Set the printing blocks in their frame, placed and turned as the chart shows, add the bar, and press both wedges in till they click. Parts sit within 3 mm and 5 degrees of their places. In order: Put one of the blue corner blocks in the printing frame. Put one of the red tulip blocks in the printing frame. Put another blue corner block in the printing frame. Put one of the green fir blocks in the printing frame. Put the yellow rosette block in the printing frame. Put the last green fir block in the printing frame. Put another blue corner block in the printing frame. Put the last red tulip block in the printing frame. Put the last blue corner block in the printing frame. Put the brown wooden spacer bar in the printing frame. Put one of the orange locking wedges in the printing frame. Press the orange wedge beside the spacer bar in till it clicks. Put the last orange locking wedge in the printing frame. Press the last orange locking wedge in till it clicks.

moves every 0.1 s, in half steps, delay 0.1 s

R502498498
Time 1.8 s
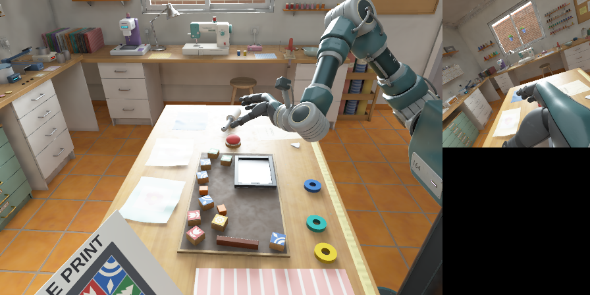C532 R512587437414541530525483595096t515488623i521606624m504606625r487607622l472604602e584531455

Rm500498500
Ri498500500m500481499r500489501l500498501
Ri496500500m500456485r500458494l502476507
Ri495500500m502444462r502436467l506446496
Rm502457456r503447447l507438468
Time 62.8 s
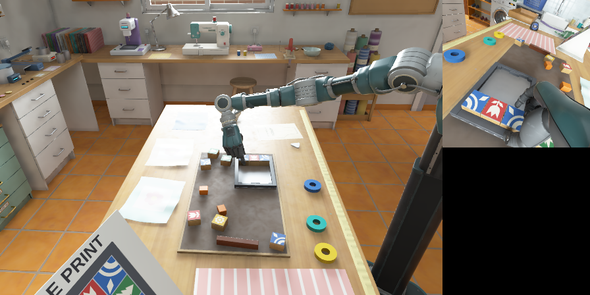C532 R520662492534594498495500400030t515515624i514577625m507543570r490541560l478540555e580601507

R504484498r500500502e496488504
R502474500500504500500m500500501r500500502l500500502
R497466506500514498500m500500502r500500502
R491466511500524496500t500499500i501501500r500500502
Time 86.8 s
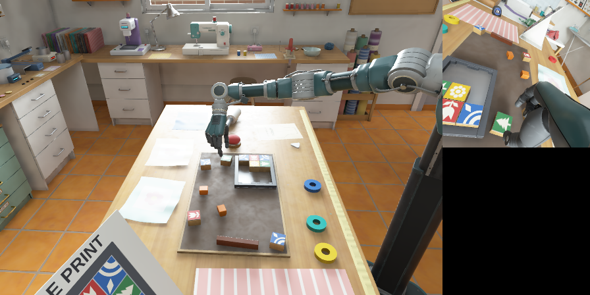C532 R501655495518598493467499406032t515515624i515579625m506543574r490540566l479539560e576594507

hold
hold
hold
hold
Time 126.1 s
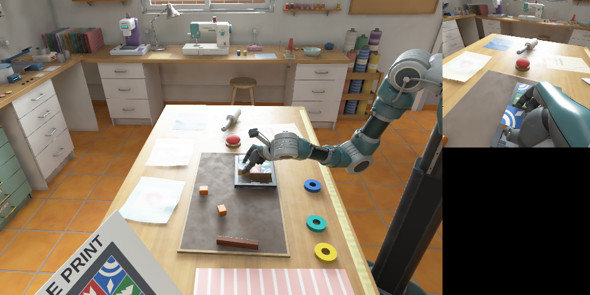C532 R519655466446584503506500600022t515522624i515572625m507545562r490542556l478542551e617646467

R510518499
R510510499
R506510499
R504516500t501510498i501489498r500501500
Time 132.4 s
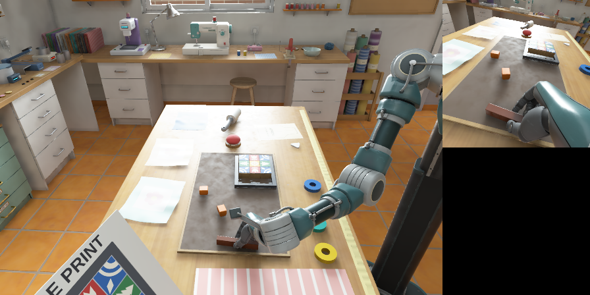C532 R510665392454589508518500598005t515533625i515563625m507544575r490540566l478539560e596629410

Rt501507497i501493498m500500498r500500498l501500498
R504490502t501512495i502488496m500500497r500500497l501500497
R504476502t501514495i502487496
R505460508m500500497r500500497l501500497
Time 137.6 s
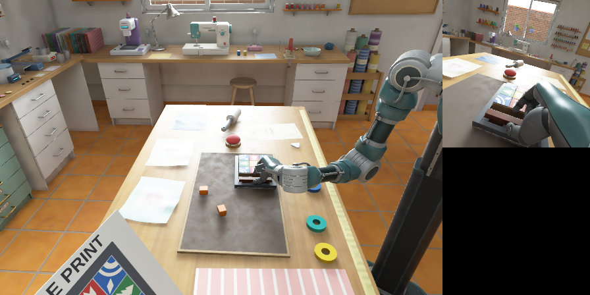C532 R529660459457582537508462592011t515529624i515565626m507544569r490540561l478540555e619648458

R505502524m500500502r500500502l500500502
R504502522m500500501r500500502l500500502
R504500516r500500502
R503500510r500501501
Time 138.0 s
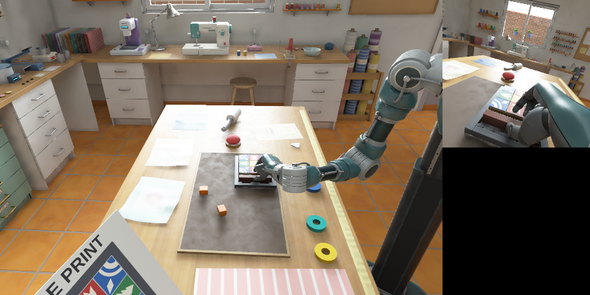C532 R530660463457581539507460591011t515529624i515565626m506543573r490539564l478539557e621647461

Rr500501501l500500501
hold
hold
R502498498
R501496492t500499500i499502499
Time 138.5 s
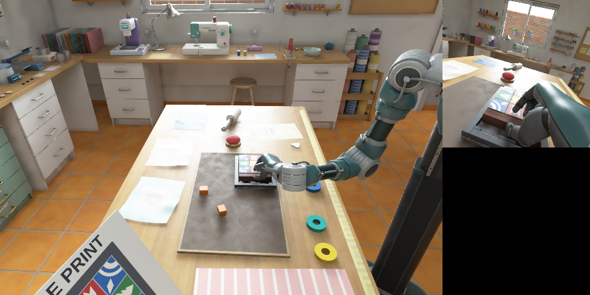C532 R530661465457581539507460591011t515528624i515565626m506543574r490540566l478539559e621647461

R498486484500498502500
R493474477496496502500t500498501i500502500e483498496
R480462462488490503500t500494500i500506500
R466458447482482504500t500497500i500504500
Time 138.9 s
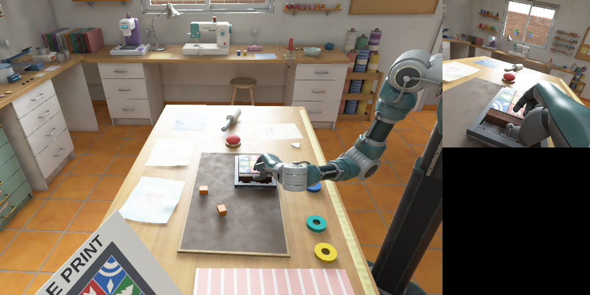C532 R529658462456581538507461592013t515527624i515566625m506544574r490540566l478539559e619647460

R457464434478478504500t501494500i500507500
R452478427474476505500
R449490423472476505500t500496500e469494471
R449500423472476505500
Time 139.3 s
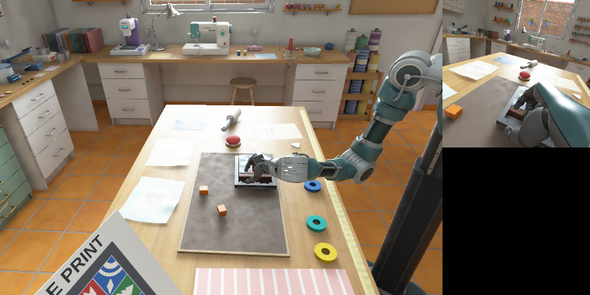C532 R520651448450584518494475597022t515522625i515573625m506544574r490540566l478539559e613647454

R448510427472476503500e472492479
R452518431474476501500e466490498
R464518446480482500500e469490507
R476514464486488502500
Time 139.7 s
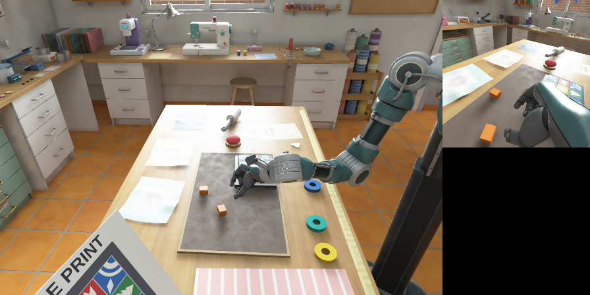C532 R508653431447585493477494597024t515519624i515574625m506544574r490540566l478539559e606645450

R490508481492494501500
hold
hold
hold
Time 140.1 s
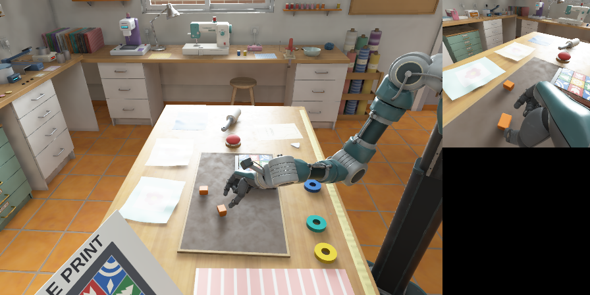C532 R505656426447584485472500596024t515519624i515574625m506544574r490540566l478539559e604644450

hold
R498506500
R492512499
R482522498500498500500
R477530496
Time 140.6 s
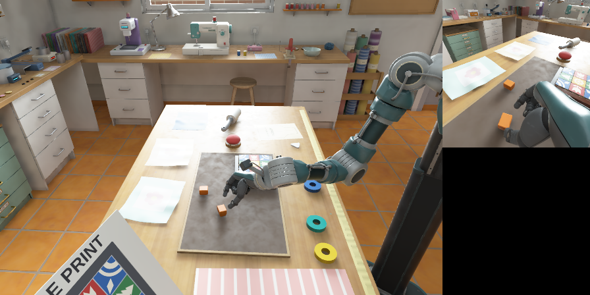C532 R504657426447584485472500596024t515519624i515574625m506544574r490540566l478539559e604644449

R481532496
R490528497t500504500i500497500
R498518498t500506500i500495500
R502512500
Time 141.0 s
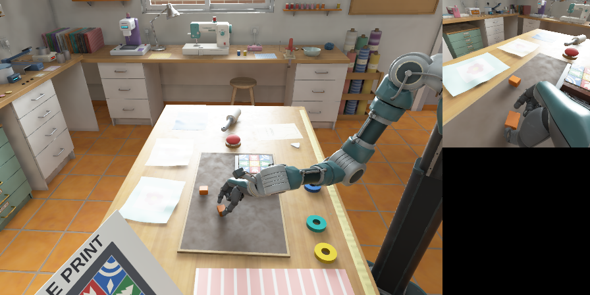C532 R499664425448584485472500596024t515520624i515574625m506544574r490540566l478539559e602643449

Rt500505500i500495500
Rt500504500i500495500
Rt500504500i500495500
Rt500502499i500497499
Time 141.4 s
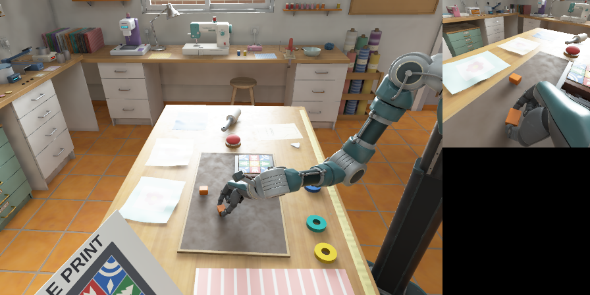C532 R499665425448584484471500596015t515526625i515568626m506543574r490540566l478539559e603644448

Rt501508498i501492498m500500498r500500498l501500499
R502488500t501513496i501487496m500500497r500500497l501500497
R504474502t501514496i501487496m500500497
R507458505500498500500t501514496i502486496m500500497r500500497
R511452509500492500500m500500497r500500497l501500498e494498521
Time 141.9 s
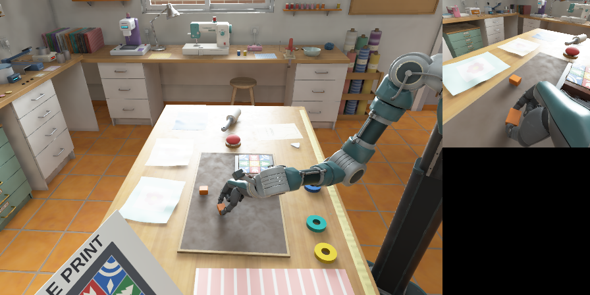C532 R500663425448584484472500596013t515527624i515567625m506544571r490540563l479539557e602643448

R523458522500482500500m500500497l501500498
R534468532500470500500m500500497r500500497l500500498
R541476540500464500500m500500497r500500497l500500498
R541480540500460500500
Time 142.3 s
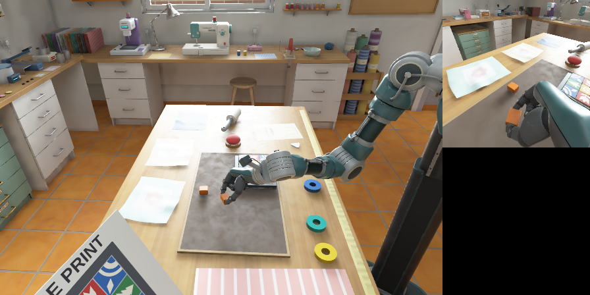C532 R503655429450584478460500592013t515527624i516567625m506544568r491540560l479539555e605644457

R543488540500460500500m500500497r500501498l500501498
R543494542500460500500e547486597
R543496542500460500500e547478601
R543498542500460500500m500501498r499501499l500501499e547470599
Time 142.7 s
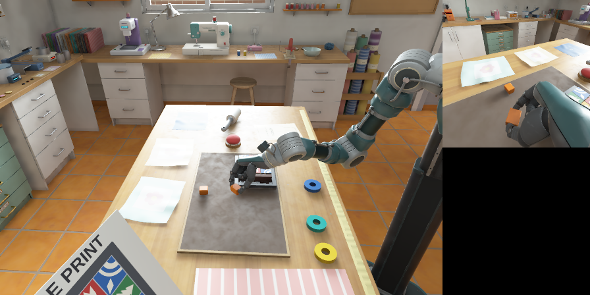C532 R512652437459584465435500576013t515527624i516567625m506544564r491540558l479540552e615643475

R543498542500460500500e549464595
R541498540500460500500e547454593
R541500540498460500500r500501499l500501499e544446592
R541500540498460500500e542436590
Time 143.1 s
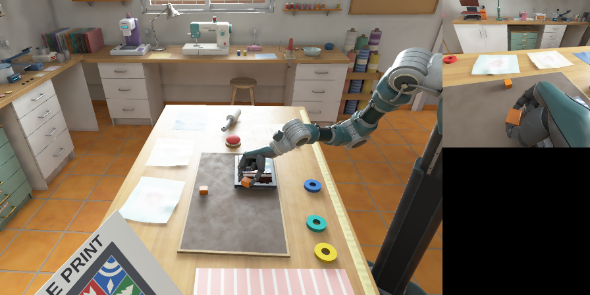C532 R521652445471584455416500554014t515527624i516567625m506545562r490541557l478541552e625636495

R541504540500460500500e538428588
R540508538500462500500e529418583
R540512538500462500500e526420572
R538510536498464500500e524436552
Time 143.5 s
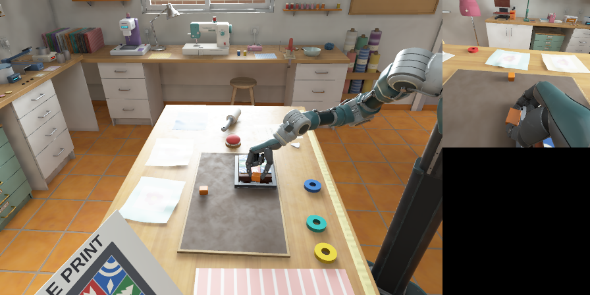C532 R529653452483584449405500531014t515527624i516567625m506545562r490542556l478542551e633621513

R529508527498470500500e518458532
R520506518500480500500e508472519
R509504507500490500500e501484510
hold
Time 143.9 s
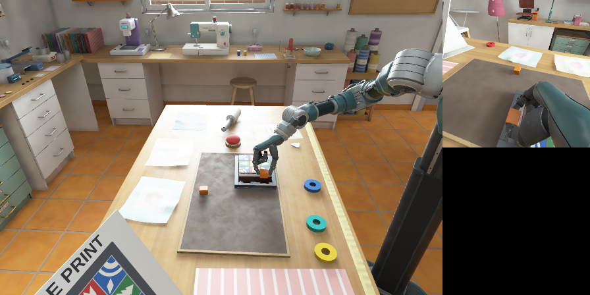C532 R537655460496584446400500507014t515527624i516567625m506545562r490542556l478542551e637611521

hold
hold
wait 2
R501498494
hold
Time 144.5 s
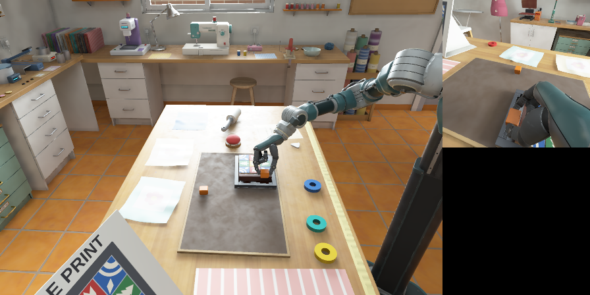C532 R537655460497584445400500505014t515527624i516567625m506545562r490542556l478542551e637610522

R500500496
hold
hold
R502504498e502508496
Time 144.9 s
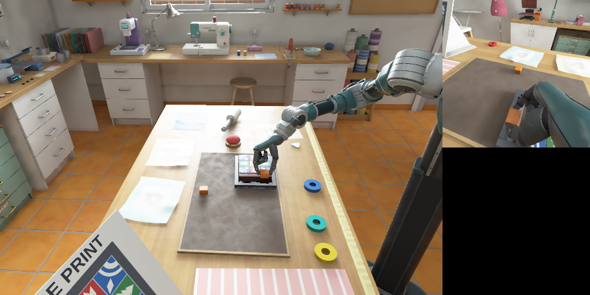C532 R537655460497584445400500506014t515527624i516567625m506545562r490542556l478542551e637611521

R504510500e505516489
R504518500e508522483
R502524498e506522483
R502526498e503518488
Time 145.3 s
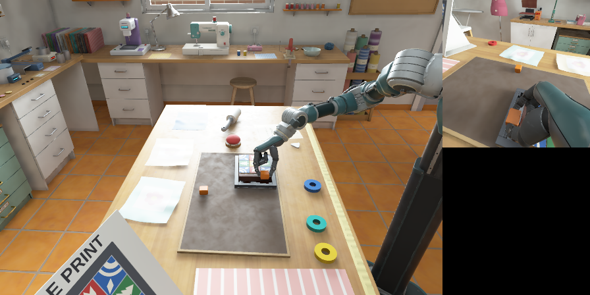C532 R537657460497584445400500505014t515527624i516567625m506545562r490542556l478542551e638614519

R500522498t501510498i501490498r500501500e499510492
R500516500t500503499i500496499
R502512500t500499500i500501500r500499500
Rt500499500i500501500r500499500
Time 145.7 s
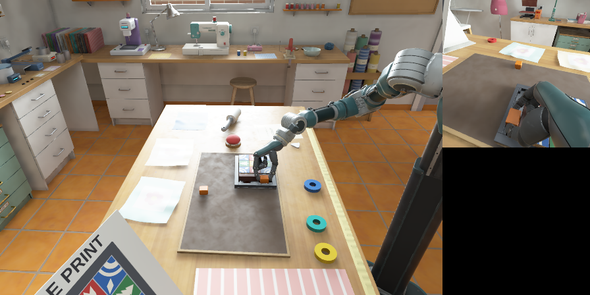C532 R537661460497584445400500505014t515527624i516567625m506545562r490542556l478542551e639616517

Rt500499500i500502500
Rt500498500i500502500
Rt500496500i500503500
R500492498m500500501
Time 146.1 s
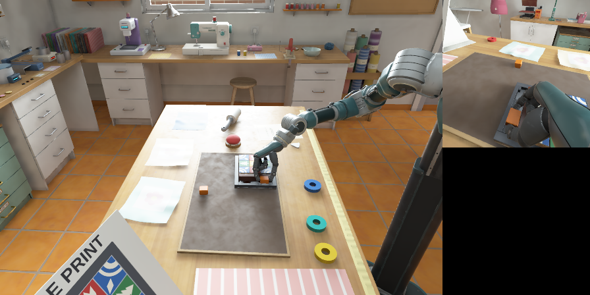C532 R537663460497584445400500505017t515525624i515570625m506545562r490542556l478542551e639616517

R500486498t500497500i500502500m500499505r500499504l500499501
R496478498m500498507r500499503l501498505
R492474499i500501500m500498508r500499507l500498504
R482480498m500500506l501498506
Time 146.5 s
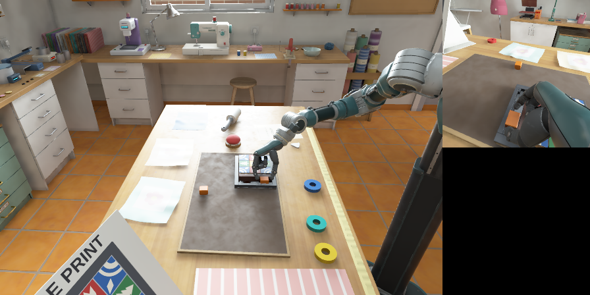C532 R537660460497584445400500506022t515521624i515572625m506543567r490541559l478541552e639616518

R472490499t500499500m500501505r500500503
R472496499r500500502l501499504
R480498498r500500502l500500502
hold
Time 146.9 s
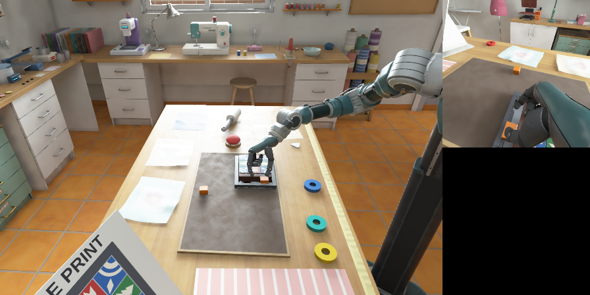C532 R532657461497584445400500505023t515521624i515573625m506543573r490540563l479539558e634615518

Rr500500502
hold
R500500498
hold
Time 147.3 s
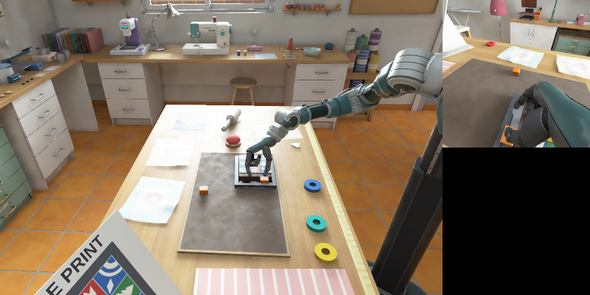C532 R531657460497584445400500505023t515521624i515573625m506544574r490540566l479539559e633615518

R500504498
R502510498
R502514498
R500518500
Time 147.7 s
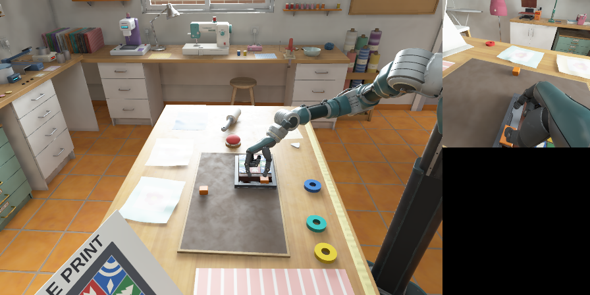C532 R530658461497584445400500505023t515521624i515573625m506544574r490540566l479539559e633616518

R500518500
R502522500
R502526498
R502530496t495500501
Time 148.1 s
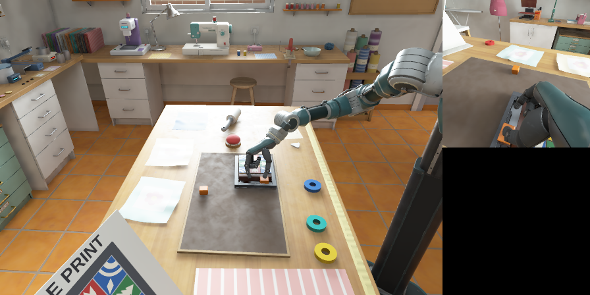C532 R530660461497583445400500505023t519520624i515573625m506544574r490540566l479539559e632616518

R502532496t493500501
R501534494t490500501
Rt488500501
Rt486500501
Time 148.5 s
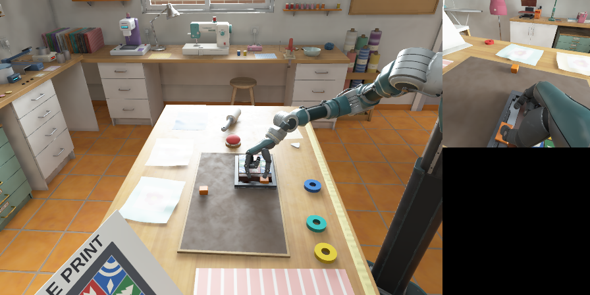C532 R530661462498583444400501505024t523520624i515573625m506544574r490540566l479539559e631615518

Rt484501501
Rt483502500
Rt482502500
Rt481502499
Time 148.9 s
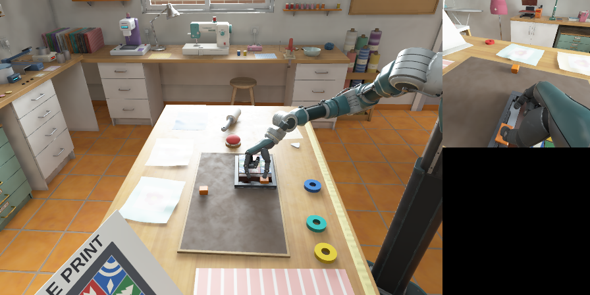C532 R530660462499583444400502505025t522519625i515573625m506544574r490540566l479539559e630615518

R505532493t480503499
R505526493t480503499
R505516493t480503498
R504504496t480503498
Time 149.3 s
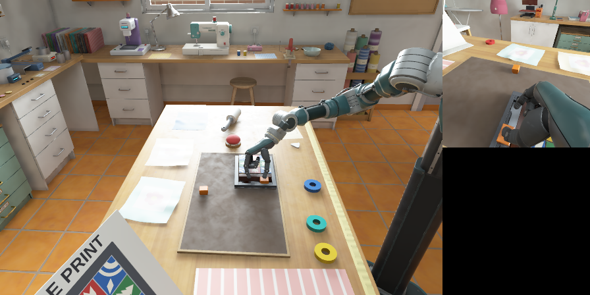C532 R530660461499583444400502505024t518519625i515573625m506544574r490540566l479539559e630615518

R498486498
R488470499505500506500i499501500
R461460494505498506500
R434460487504496504500t509499501
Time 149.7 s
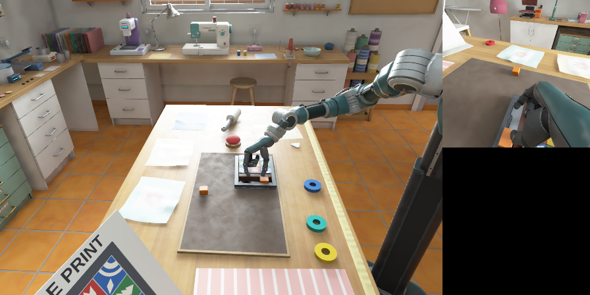C532 R529657461498584446400501505022t500522623i515573625m506544574r490540566l479539559e630615519

R412474484504494502500t514498501
R398486483506494501500t514498501
R394494484506496501500
R396498485508496501500
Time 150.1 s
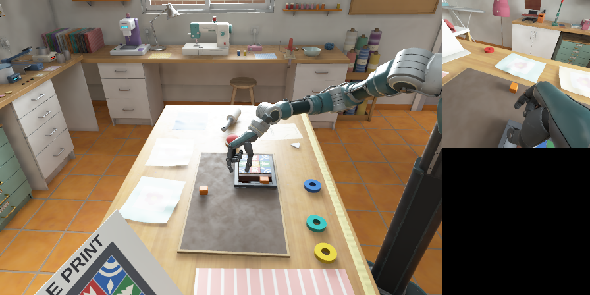C532 R514651459499585448400500502023t510521624i515574625m506544574r490540566l479539559e612612517

R400510485506496501500
R406518486506496501500t501500500
R429518492
R453514495504500502500
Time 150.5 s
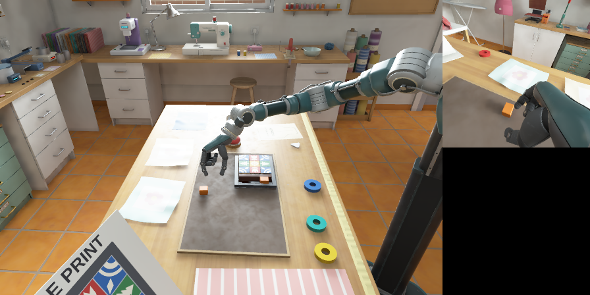C532 R492653456501587451400500498024t514520624i515574625m506544574r490540566l479539559e591608510

R482508498
R498502498
hold
hold
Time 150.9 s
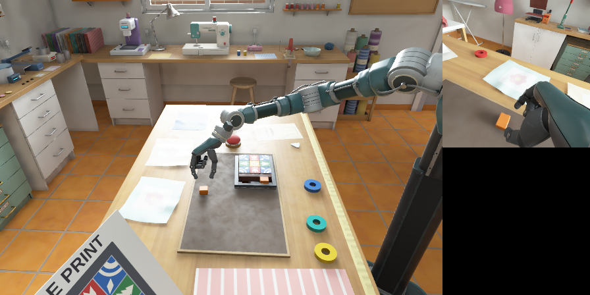C532 R483656455501588453400500497024t515520624i515574625m506544574r490540566l479539559e585607507

hold
hold
R504498502
hold
hold
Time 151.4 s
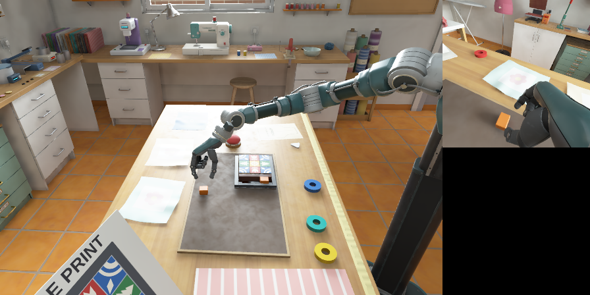C532 R483656455501588453400500497024t515520624i515574625m506544574r490540566l479539559e585607507

hold
R503504494e494498499
R503512488e493500495
R502522480
R501530476500502500500
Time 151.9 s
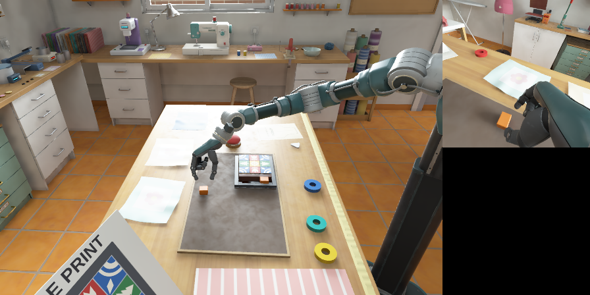C532 R483657454501588453400500497024t515520624i515574625m506544574r490540566l479539559e585607507

R502532480
R503528488t500503500i500497500
R503520494t500505500i500494500
R504512498
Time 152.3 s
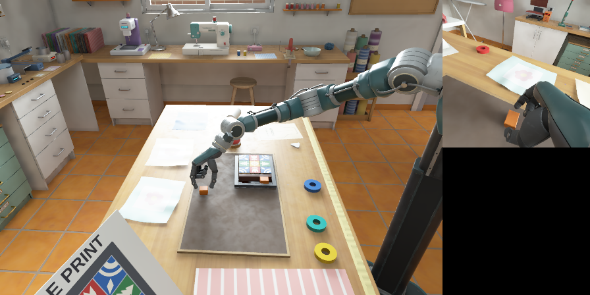C532 R483663450501588453400500498023t515520624i515574625m506544574r490540566l479539559e584610504

R502504500t500504500i500494500
Rt500504500i500494500
Rt500504500i500494500
Rt500503499i501496499
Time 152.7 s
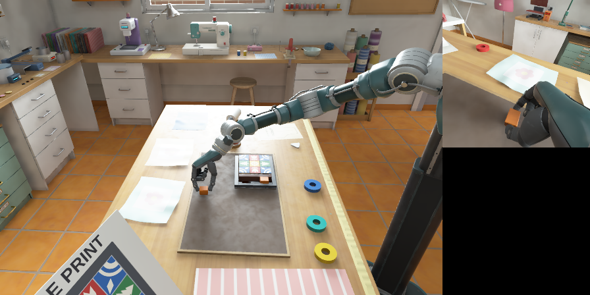C532 R483665450501588453400500498016t515525624i515568626m506544574r490540566l479539559e584611503

R504496500t501508498i502491497m500500498r500500498l500500498
R504488500t501514496i502486495m500500497r500500497l501500497
R506474499
R512458501t501515496m500500497r500500497l501501497
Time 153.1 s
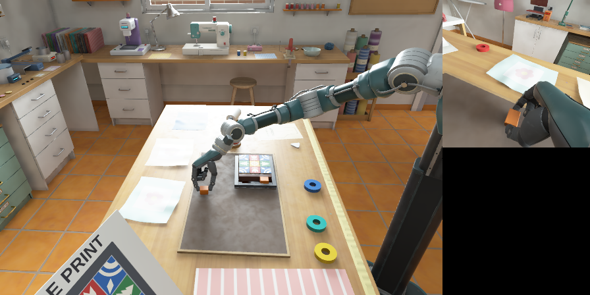C532 R483665450501588453400500498014t515526624i516566625m506544572r490540564l479539558e584610503

R525448505498502500500m500500497r500500497
R552450512i502487497m500500497l500500498
R581462519500504500500m500500497r500500497l500500498
R599476525500504500500
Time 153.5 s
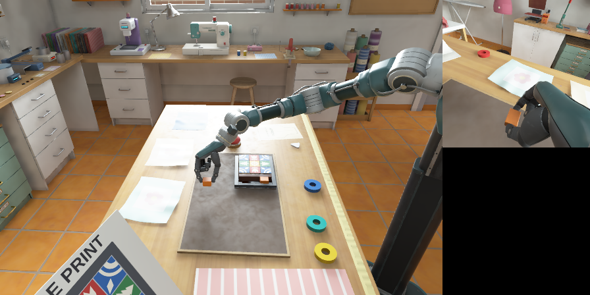C532 R488655451500588453400500499014t515526624i515566625m507544569r491540561l479540555e588608509

R608488528500504500500t501513497i502485496m500500497r500500497l500501498
R608502528500504498500
R602512527500504498500m500500497r499501498l500501498
R581516519e578504518
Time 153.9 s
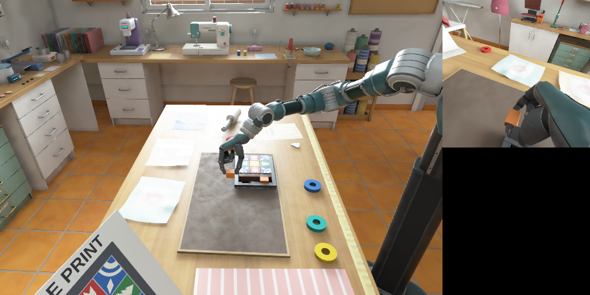C532 R509652458498588453400499503014t515526624i515566625m507544566r491540558l479540553e609611517

R556514512498502500500e554500512
R527510503t501514496i502486496m500501499r500502499l500501499
R510504499
hold
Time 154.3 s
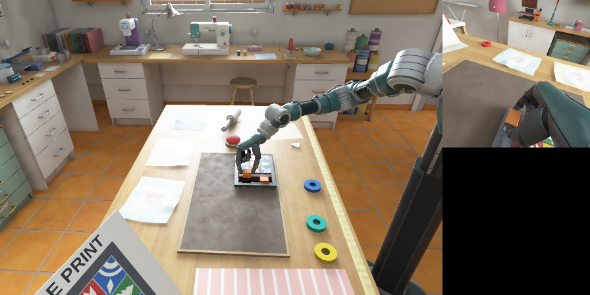C532 R521655461497588453400499505014t515526624i515566625m507544564r490541557l478541551e622612520

hold
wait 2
R500500498
hold
hold
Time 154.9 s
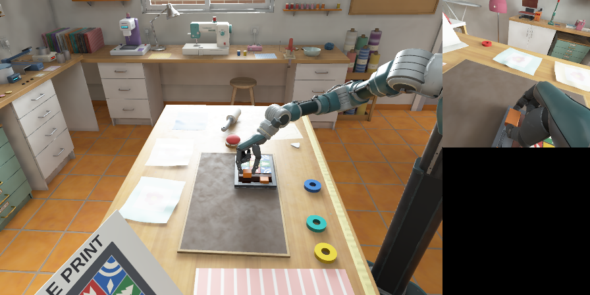C532 R521655461497588453400500505014t515526624i515566625m507545563r490542556l478542551e621612520

hold
R500504496
R500510496
R500518496
R500524496
